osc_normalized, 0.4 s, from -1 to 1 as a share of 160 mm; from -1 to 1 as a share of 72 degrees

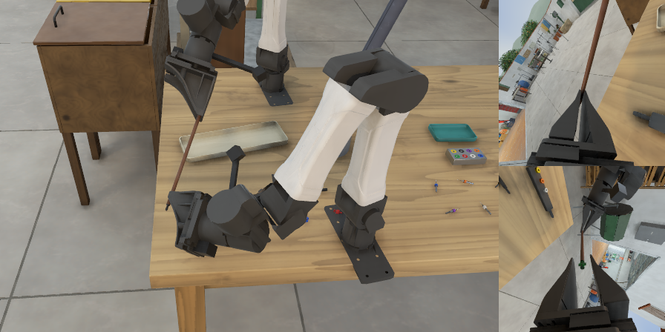R 335 85 197, 45 74 -51, 0 57 82, 28. L 408 219 112, 71 -63 -30, -54 -23 -81, 6. Camera 452 842 708, -21 -73 -64, -97 25 4

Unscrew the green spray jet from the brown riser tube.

[0.001, -0.001, 0.009, 0.003, -0.003, 0.000, 0.78, 0.000, 0.000, 0.000, 0.000, 0.000, 0.000, 1.00]
